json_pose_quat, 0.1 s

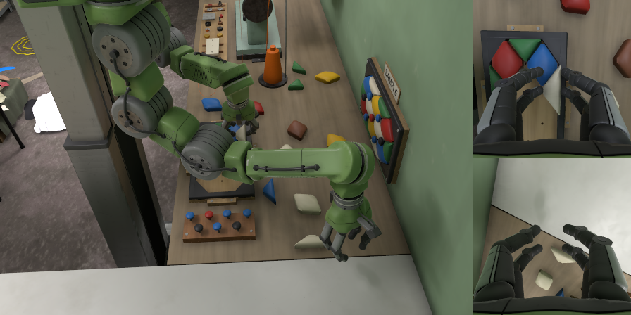R 503 -376 870, 10 -3 -99, -87 -49 -7, 34, tips 18 -25 147, 18 25 147, -18 25 147, -18 -25 147. L 264 86 853, 0 37 -93, 100 0 0, 27, tips 18 21 146, 18 -22 146, -18 -22 147, -18 22 147. Base. Camera 301 -971 1704, -4 73 -68, 100 0 -6
{"right": {"position": [0.503, -0.376, 0.870], "rotation": [0.009, -0.862, 0.505, -0.050], "gripper": 0.034, "thumb": [0.018, -0.025, 0.147], "index": [0.018, 0.025, 0.147], "middle": [-0.018, 0.025, 0.147], "ring": [-0.018, -0.025, 0.147]}, "left": {"position": [0.264, 0.086, 0.853], "rotation": [0.134, -0.695, -0.694, -0.134], "gripper": 0.027, "thumb": [0.018, 0.021, 0.146], "index": [0.018, -0.022, 0.146], "middle": [-0.018, -0.022, 0.147], "ring": [-0.018, 0.022, 0.147]}, "base": [0.000, 0.000, 0.000]}

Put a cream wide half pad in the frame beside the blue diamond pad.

{"right": {"gripper": 0.035, "thumb": [0.018, -0.026, 0.147], "index": [0.018, 0.026, 0.147], "middle": [-0.018, 0.024, 0.147]}, "left": {"position": [0.263, 0.086, 0.848], "rotation": [0.138, -0.693, -0.695, -0.133], "index": [0.018, -0.022, 0.147], "middle": [-0.018, -0.018, 0.146], "ring": [-0.018, 0.020, 0.146]}}
